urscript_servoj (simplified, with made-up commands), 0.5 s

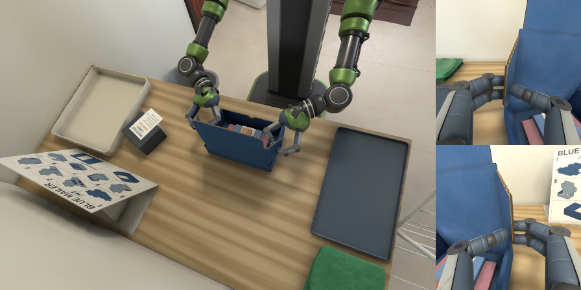R joints 5 -7 77 93 -59 -12, 574 -126 135, 96 24 -17, 24 -97 0, 0, tips 0 -5 126, 12 9 129, -12 10 128. L joints 4 -8 81 92 -57 -10, 575 120 147, 96 -23 -17, -23 -97 0, 0, tips 0 7 126, 12 -6 129, -12 -7 129. Torso joints 761. Base. Camera 850 205 884, -30 -31 -90, -38 90 -19
right: servoj([0.0901, -0.1297, 1.3523, 1.6257, -1.0264, -0.2145])
right: rq_move(255)
right: set_thumb([0.000, -0.005, 0.126])
right: set_index([0.012, 0.009, 0.129])
right: set_middle([-0.012, 0.010, 0.128])
left: servoj([0.0661, -0.1470, 1.4090, 1.6104, -0.9945, -0.1725])
left: rq_move(255)
left: set_thumb([0.000, 0.007, 0.126])
left: set_index([0.012, -0.006, 0.129])
left: set_middle([-0.012, -0.007, 0.129])
set_torso([0.761])
set_base([0.000, 0.000, 0.0000])

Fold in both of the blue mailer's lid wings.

right: servoj([-0.1599, -0.2076, 1.4131, 1.8995, -0.5822, -0.3559])
right: set_thumb([0.000, 0.005, 0.119])
right: set_index([0.012, -0.001, 0.123])
right: set_middle([-0.012, 0.001, 0.124])
left: servoj([-0.1872, -0.2215, 1.4638, 1.8666, -0.5390, -0.3078])
left: set_thumb([0.000, -0.002, 0.120])
left: set_index([0.012, 0.005, 0.122])
left: set_middle([-0.012, 0.002, 0.124])
